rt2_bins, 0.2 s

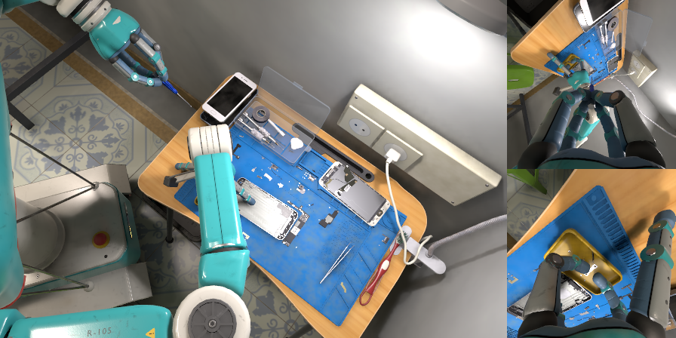R 506 -67 10, 0 0 -100, 68 73 0, 11, tips 0 -12 111, 95 0 110, 0 12 112, -88 0 115. L 452 88 230, 50 -51 -70, 67 74 -5, 4, tips 0 8 123, 9 0 123, 0 -9 123, -10 0 124. Base. Camera 474 -329 785, 15 33 -93, 95 -30 5

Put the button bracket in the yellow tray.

0 128 128 128 128 128 128 233 128 128 128 129 128 127 128 128 128 128 128 128 128 128 128 128 128 128 255 128 128 128 128 128 128 128 128 128 128 128 128 128 128 128
